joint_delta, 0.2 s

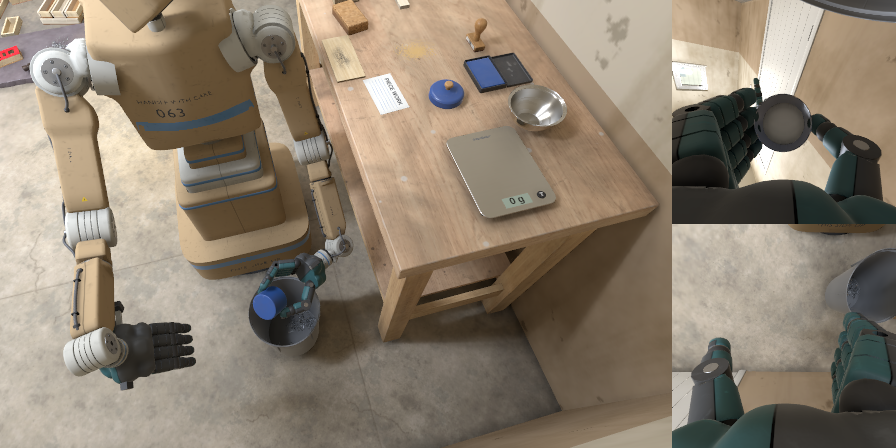R joints 57 16 63 19 -116 -80, 642 -242 538, -17 0 -98, 0 100 0, 156, tips 0 -96 181, 43 93 184, 14 93 184, -14 93 184, -43 93 184. L joints 19 10 46 -56 72 -25, 539 86 424, 50 -86 11, 85 46 -28, 72, tips 0 49 180, 43 -48 184, 14 -49 184, -14 -49 184, -43 -48 184. Torso joints 218. Camera 966 184 1592, -47 10 -88, 25 97 -2

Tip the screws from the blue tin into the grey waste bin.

L500500501500500500485t500479496i500510499m500511499r500511499l500510499
